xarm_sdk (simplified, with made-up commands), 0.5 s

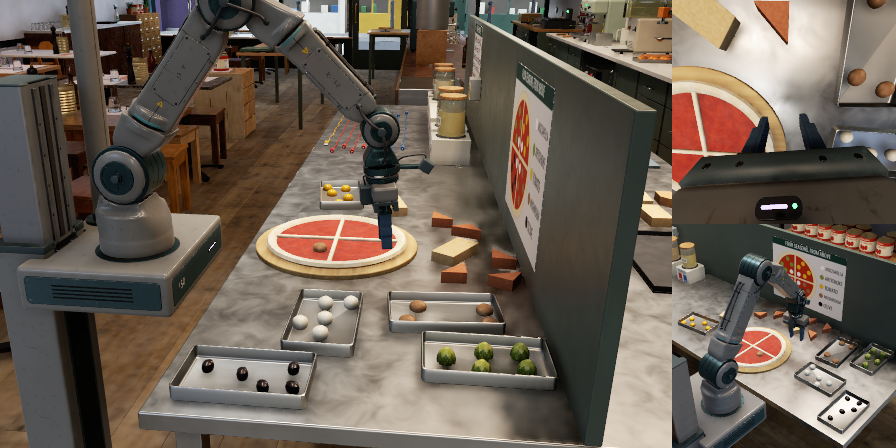R 558 44 93, 8 2 -100, 16 -99 0, 43. Base. Camera 607 -1195 564, -11 94 -34, 99 12 0
arm.set_servo_cartesian([558.1, 44.0, 93.1, -179.8, -4.5, 9.2])
arm.set_gripper_position(334)
base.move(0.0, 0.0, 0.0)

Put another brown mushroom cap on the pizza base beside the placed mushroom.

arm.set_servo_cartesian([665.5, -28.1, 88.1, -179.9, -7.7, 9.3])
base.move(-0.1, 0.0, 0.0)
